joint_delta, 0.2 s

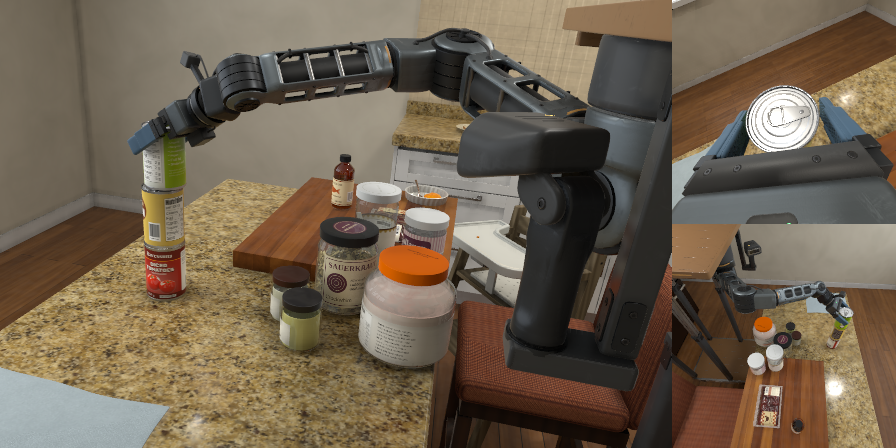R joints 62 105 -98 95 51 -51 -107, 1024 -236 303, 79 -25 -56, -31 -95 0, 94. Torso joints 409. Camera 520 645 548, 18 -91 -37, -97 -22 8

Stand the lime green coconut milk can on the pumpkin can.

R503523516494538496477500
